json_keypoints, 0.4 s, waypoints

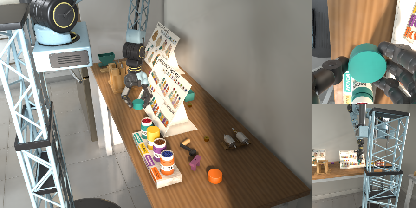R 373 135 152, 1 1 -100, 99 12 1, 53, tips 0 -34 175, 30 30 177, 0 42 178, -30 26 176. Base. Camera 157 -1294 969, 18 85 -50, 97 -23 -3
{"arm": {"points": [372.2, 133.3, 272.4, 336.6, 130.2, 152.2, 408.9, 139.0, 152.6], "thumb": [0.0, -34.2, 174.8], "index": [30.3, 29.7, 176.9], "middle": [0.0, 41.9, 178.3], "ring": [-30.3, 26.0, 176.2]}, "base": [0.0, 0.0, 0.000]}

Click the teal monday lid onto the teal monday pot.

{"arm": {"points": [391.7, 0.7, 317.1, 363.5, -1.9, 196.9, 421.0, 5.0, 197.2], "thumb": [0.0, -11.4, 167.6], "index": [30.3, 20.3, 174.6], "middle": [0.0, 15.0, 172.2], "ring": [-30.3, 21.4, 175.2]}, "base": [0.1, 0.0, 0.000]}
